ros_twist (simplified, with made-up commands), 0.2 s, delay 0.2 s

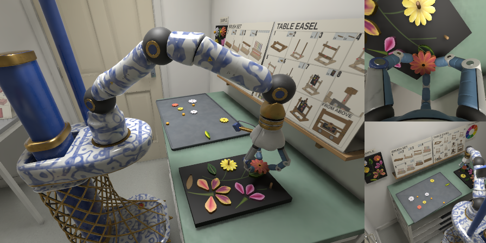R 562 -313 67, -1 0 -100, 98 21 0, 46, tips 0 -35 139, 23 17 134, -23 17 134. Base. Camera 260 -673 470, 14 86 -49, 98 -20 -6

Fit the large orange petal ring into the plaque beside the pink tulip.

twist: {linear: {x: 0.017, y: -0.079, z: -0.017}, angular: {x: -0.02, y: 0.02, z: -0.06}}
gripper: {position: 0.031}
thumb: {thumb_x: 0.000, thumb_y: 0.000, thumb_z: 0.000}
index: {index_x: 0.000, index_y: 0.000, index_z: 0.000}
middle: {middle_x: 0.000, middle_y: 0.000, middle_z: 0.000}
cmd_vel: {linear: {x: 0.000, y: 0.000}, angular: {z: 0.00}}
